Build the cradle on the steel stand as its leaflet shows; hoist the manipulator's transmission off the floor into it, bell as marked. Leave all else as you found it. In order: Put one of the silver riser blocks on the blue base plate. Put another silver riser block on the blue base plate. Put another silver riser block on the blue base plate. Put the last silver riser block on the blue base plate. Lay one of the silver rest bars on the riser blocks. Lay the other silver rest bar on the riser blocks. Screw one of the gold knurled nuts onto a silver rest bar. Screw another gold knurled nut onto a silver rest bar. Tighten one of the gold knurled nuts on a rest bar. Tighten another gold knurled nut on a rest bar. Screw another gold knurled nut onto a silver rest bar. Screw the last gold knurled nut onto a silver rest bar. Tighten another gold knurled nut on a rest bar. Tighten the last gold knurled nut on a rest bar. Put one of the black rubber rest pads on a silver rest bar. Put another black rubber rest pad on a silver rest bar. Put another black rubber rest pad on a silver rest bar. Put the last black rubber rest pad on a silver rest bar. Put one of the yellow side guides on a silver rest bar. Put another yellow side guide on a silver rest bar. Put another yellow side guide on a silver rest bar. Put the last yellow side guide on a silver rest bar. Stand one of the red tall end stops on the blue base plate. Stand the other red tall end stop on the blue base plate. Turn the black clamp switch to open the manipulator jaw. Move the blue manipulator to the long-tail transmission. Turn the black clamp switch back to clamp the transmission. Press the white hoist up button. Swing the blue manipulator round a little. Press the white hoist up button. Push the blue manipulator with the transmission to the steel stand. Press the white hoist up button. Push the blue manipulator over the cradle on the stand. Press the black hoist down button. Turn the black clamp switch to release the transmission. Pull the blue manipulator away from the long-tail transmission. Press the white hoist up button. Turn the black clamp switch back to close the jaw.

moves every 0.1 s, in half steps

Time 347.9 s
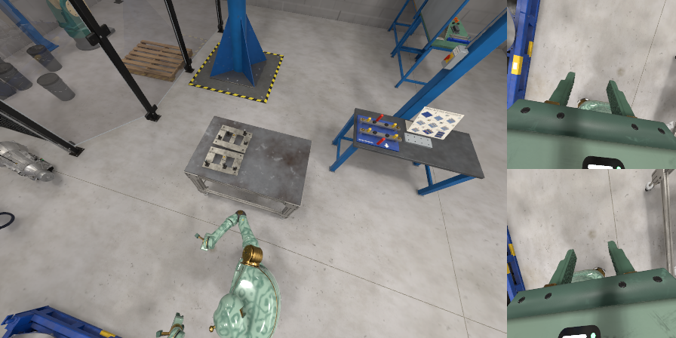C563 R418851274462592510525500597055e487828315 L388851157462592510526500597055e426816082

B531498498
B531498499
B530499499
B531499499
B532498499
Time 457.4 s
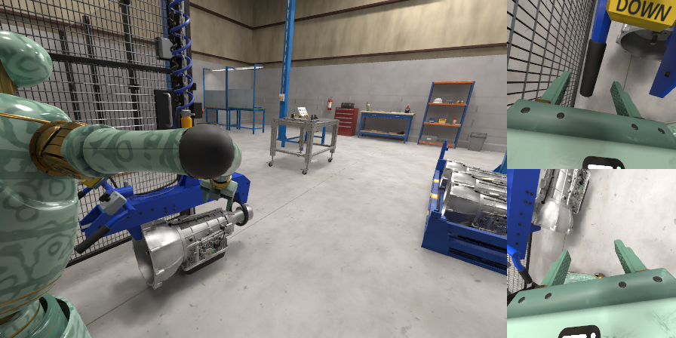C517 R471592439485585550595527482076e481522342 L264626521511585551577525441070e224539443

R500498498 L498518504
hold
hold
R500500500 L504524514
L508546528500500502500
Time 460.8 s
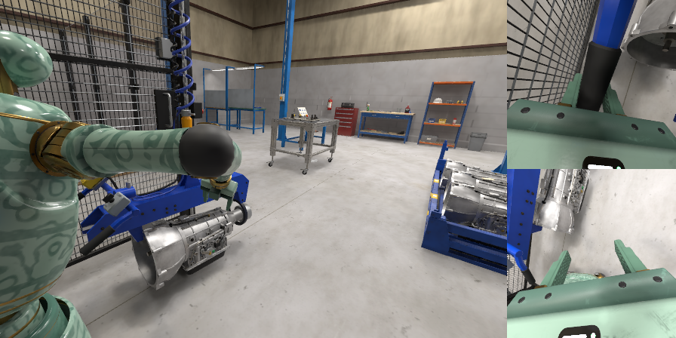C517 R471591438485585550595527482076e481522342 L269644525508584554580527446033e232551451

L520502472500494500500
L522502470500492500500
L526502466500492500500
L530504462500492498500
L532504458500490498500
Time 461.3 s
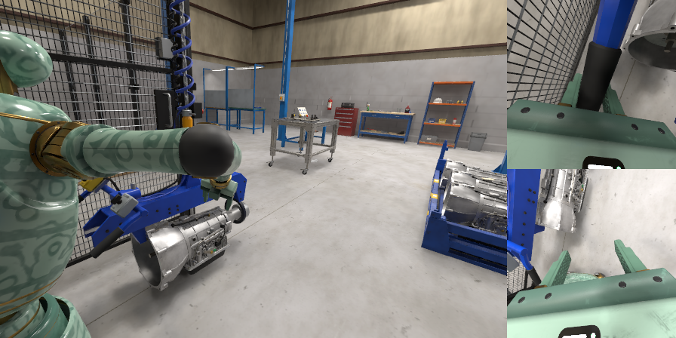C517 R470591438485585550595527482076e481522342 L275644516503583555584528453034e231552449

L536504456500490498500
L538504454498490498500
L540504452498488498500
L540504452500488498500
L540504450500488498500
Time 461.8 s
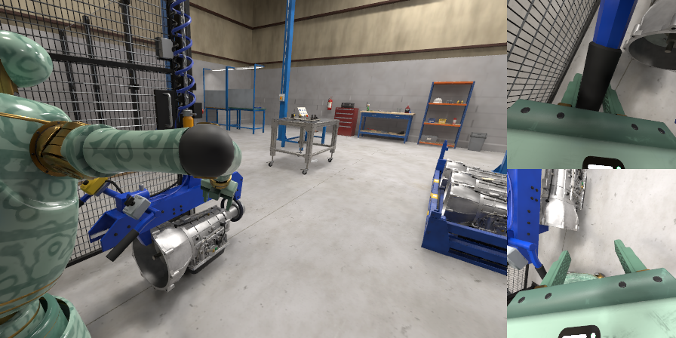C517 R471591438485585550595527482076e481522342 L284644503497583556589528463034e232556448

L540504452498488498500e516522508
L540504452498490498500
L540504452500490498500
L540504452500490498500
L540504452498490498500
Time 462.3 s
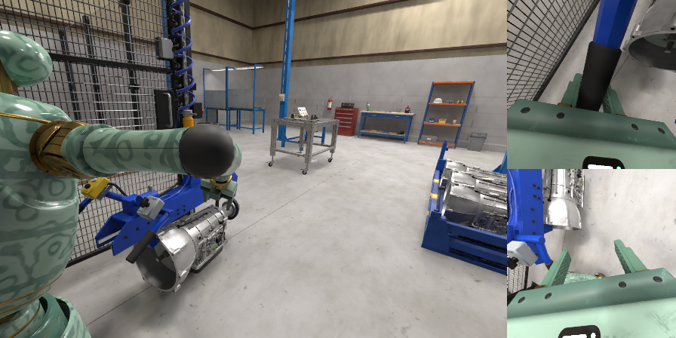C517 R471592438485585550595527482076e481522342 L294644489491583555592528474034e236564449

L536502458498492498500
L534502462498492498500
L530504466498492498500
L528504468498494498500e522528502
L526504472500496498500e520524504
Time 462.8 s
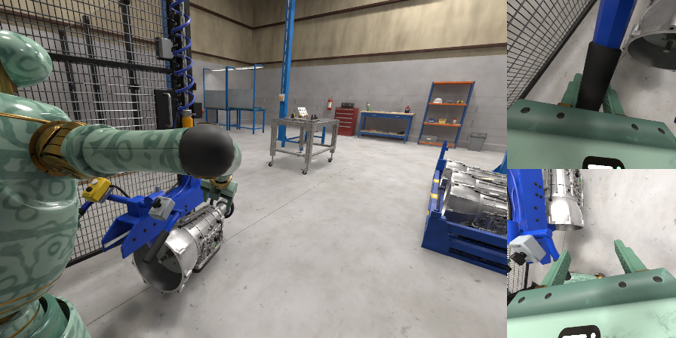C517 R471592438485585550595527482076e481522342 L303644479486583554595527482034e242573449

L524504476500496500500
L520504478498496500500
L516504482
L512504486498500500500
L510504488498500500500
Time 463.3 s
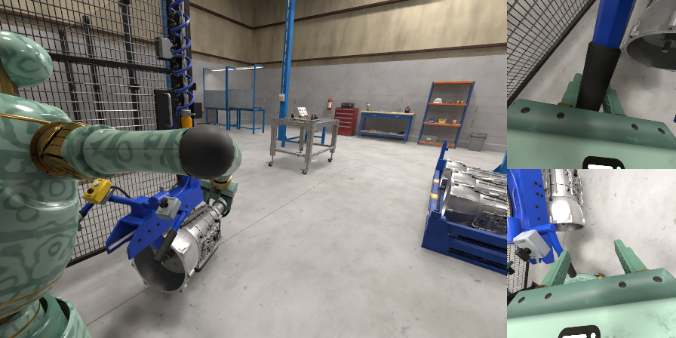C517 R471591438485585550595527482076e481522342 L307643474484583553595527487033e247579448

L508504492
L504504494
hold
L500504498
hold
L500504498498502502537
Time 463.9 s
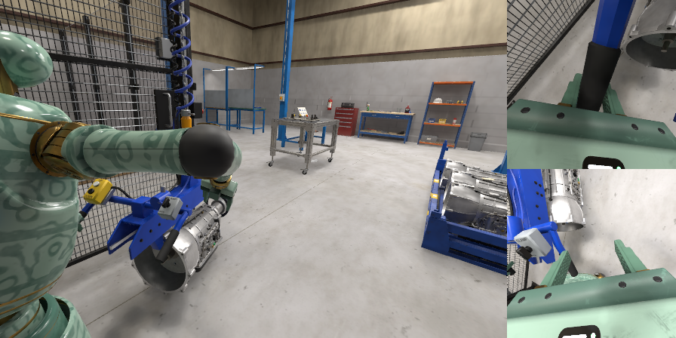C517 R471591438485585550595527482076e481522342 L309643473484583553596527488033e248580447

hold
hold
hold
L500492498
L502458488
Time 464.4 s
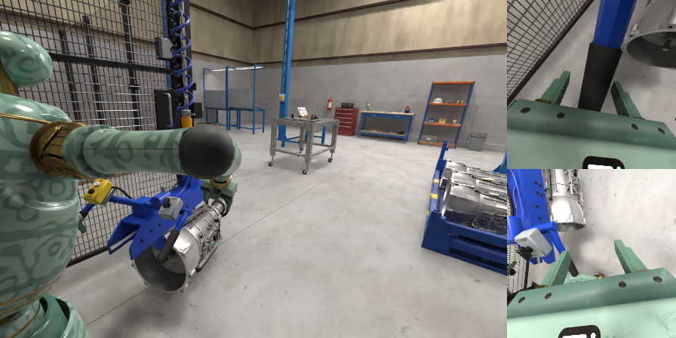C517 R471591438485585550595527482076e481522342 L309642472483583553595527487070e248580448

L500424480
L476416488e470466500
L456428502500500500500e454444504
L466458506
hold
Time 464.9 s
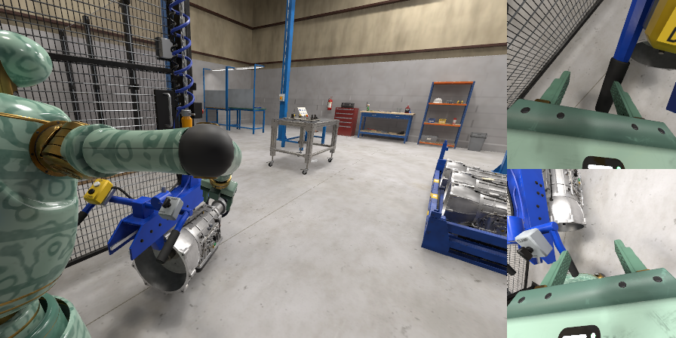C517 R471591438485585550595527482076e481522342 L303625470484584553595527486070e240571447

hold
L500498500
hold
R500492498 L498492500e498500490
R500482498e500484498 L498482500e496496478
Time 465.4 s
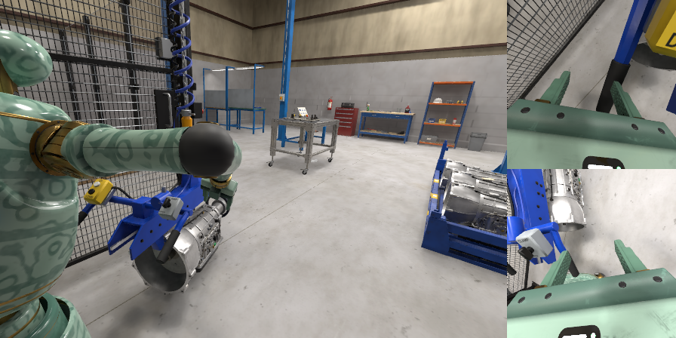C517 R471590438485585550595527482076e481521342 L303624471484584553595527486070e240571446

R500470498e500472498 L500472498e496488472
R498462498e500466498 L500462498502500500500e498480470
R498452500e500464496 L500454500e498476468
R500446500e498462494 L500446500e498474468
R500448498e498464494 L500448498e500470472
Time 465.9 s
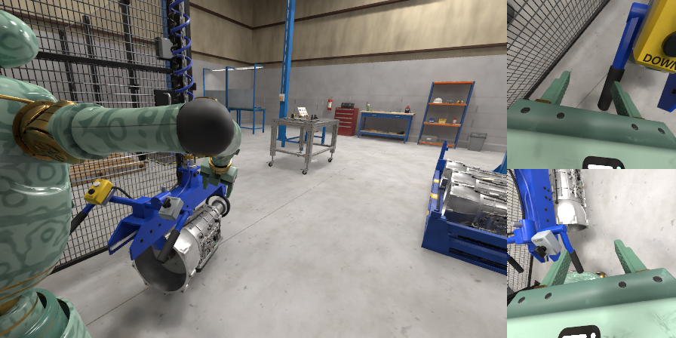C517 R471578438485585550595527482076e481512341 L303611471484583553595527487070e239566438

R500452498502500500500e500468494 L500454498e500468476
R500456500e500470496 L500458500e500468478
R500458500e500472498 L500458500e500468480
R498460500e500474498 L500458500e500468480
R500458500e500472498 L500456500e500468480
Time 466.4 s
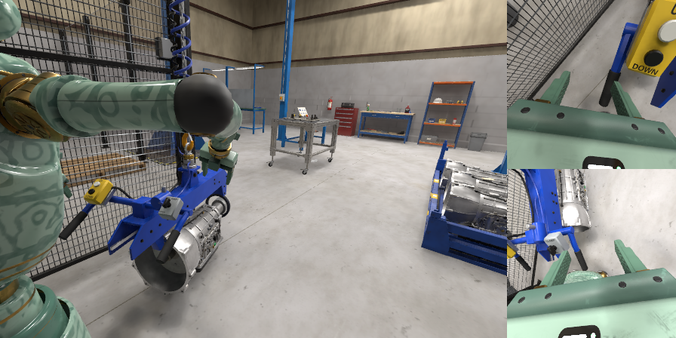C517 R470566438485585551595527482076e481503340 L303599471484583553595527487070e240557432

R500458498e500472498 L500456498e502468480
R500458498e498472498 L500458498e502468480
R500458500e498474498 L500458500e502468480
R500458500e498474500 L498458500e502470480
R500458500e498474500 L500460500e504470482
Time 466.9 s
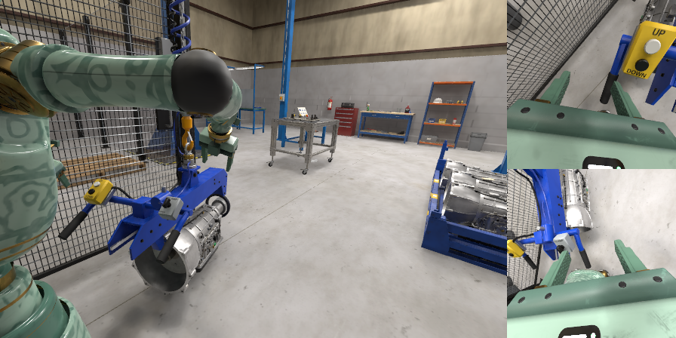C517 R471554438485585551595527482076e480496339 L303588471484583553595527487070e241548427

R500462498498500500500e498474500 L500462498e504472480
R500460500e498476500 L500460500e506474478
R500462500e498476500 L500460500e506474476
R500462500e498474500 L500462500e508474474
R498466500e498474500 L500468498e510476472
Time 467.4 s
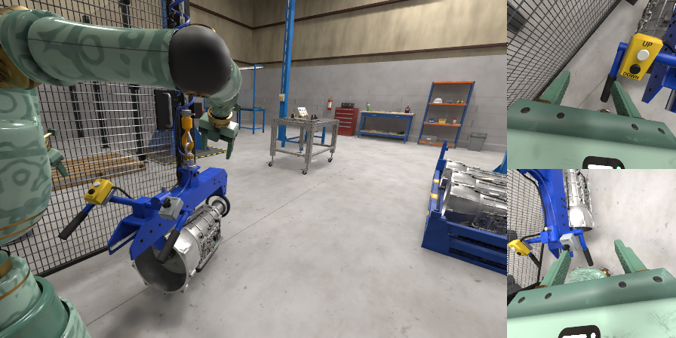C517 R471543438485585550595527482076e480488339 L303577471484583553595527487070e243540420

R500478500e498480500 L498478498498500500500e510484472
R500488500 L500486500e512502472
R500496500 L500496500e510512480
hold
hold
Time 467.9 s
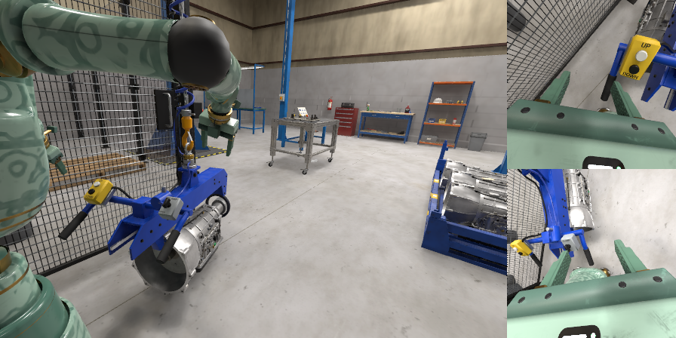C517 R471541438485585550595527482076e480486339 L303575471484584552595527486070e245540415

hold
hold
L520502512488500496460
L538508524476502494460
L544508528472504492460
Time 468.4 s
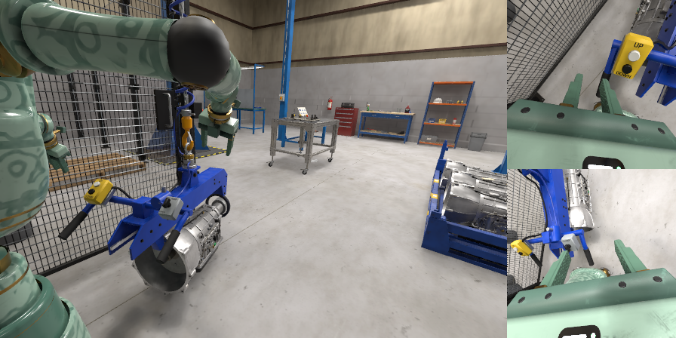C517 R471541438485585550595527482076e480486339 L308577474487590542596522482017e250542418

L546506528470504490470
L544506526470502492500
L544506526472502492500
L544506526472502490500
L544504526472504490500
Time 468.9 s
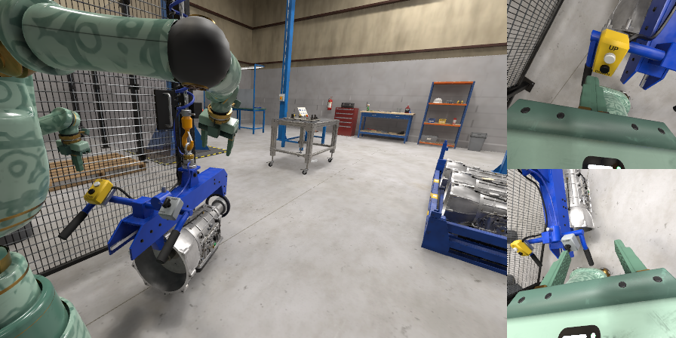C517 R471541438485585550595527482076e480486339 L321579482496599515597508476000e266543429

L544504528472504492500
L542504524474502492500
L526500514484500494500
hold
hold
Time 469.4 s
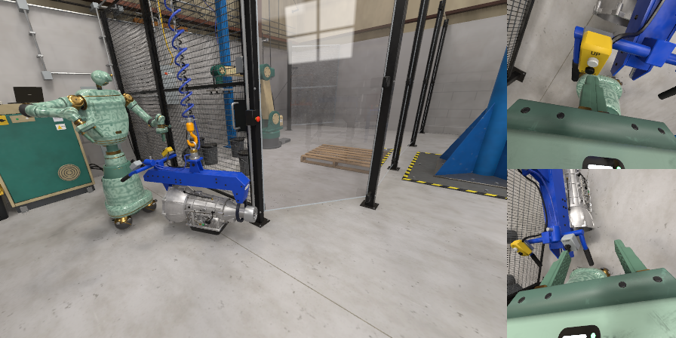C519 R220563625551585512477527407076e120507622 L276601765499600499468499405000e231562820

hold
L502518498500502500500
L506534498
L506538498
L506538496502500498500
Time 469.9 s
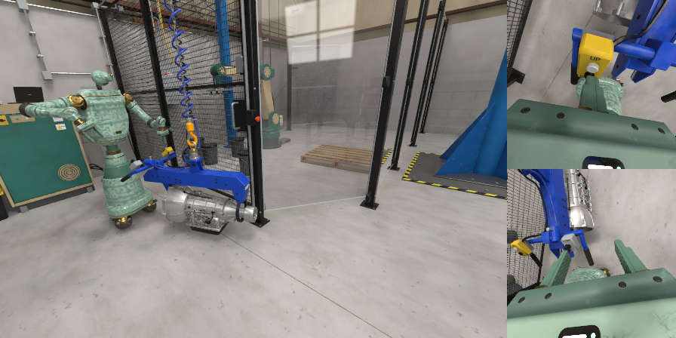C519 R220563625551585512477527407076e120507622 L277608764499600499467499405000e230563818

L506538496502502498500
L504536498
L502534498
L500526500
L500502500
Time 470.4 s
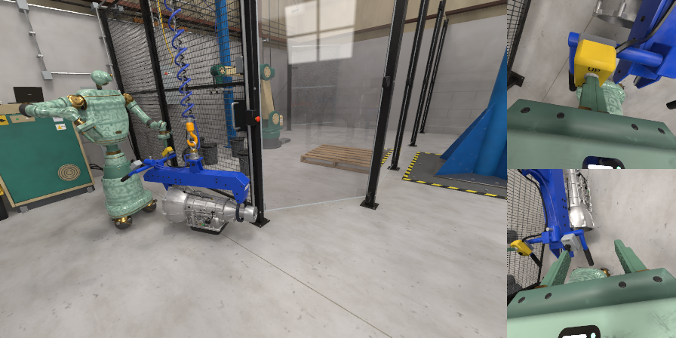C519 R220563625551585512477527407076e120507622 L279616764500600500467500406000e228564816

L496482502
L496476502
L496474502
L500472502
L502470500
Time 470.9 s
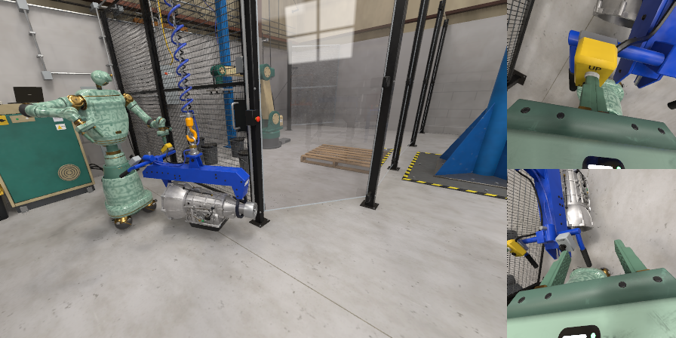C519 R220563625551585512477527407076e120507622 L278606764500600500467500406000e230563817

L502470500
L500468502
L500468502e508494500
L500466502e510492497
L500466500e514486503
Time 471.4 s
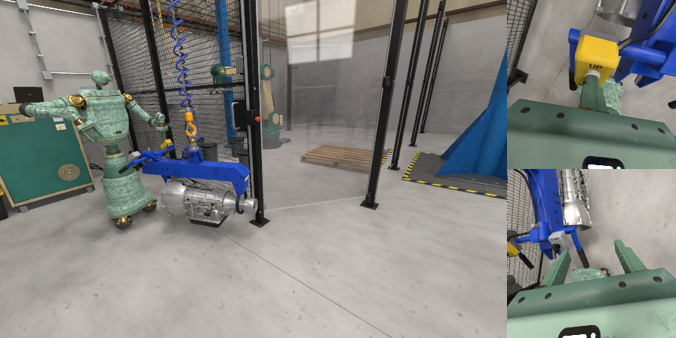C519 R220563625551585512477527407076e120507622 L278597764500600500467500406000e233561817

L500464500e525478513
L500464502e531470520
L502464502e533462524
L502464502e531460522
L500464502e527466517
